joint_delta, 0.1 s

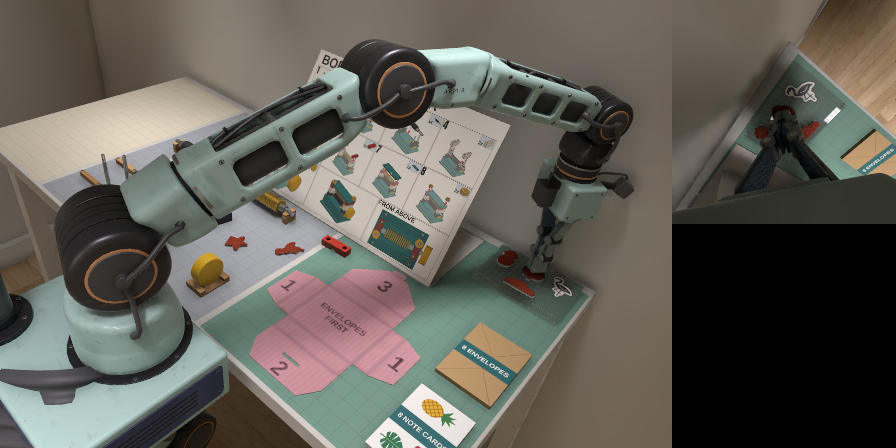R joints 20 60 -14 48 13 74 7, 636 -286 46, 0 0 -100, -61 -79 0, 0. Torso joints 267. Base. Camera -168 -470 641, 62 50 -60, 67 -74 8

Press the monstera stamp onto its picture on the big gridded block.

R499499500507500494499501 B500500500
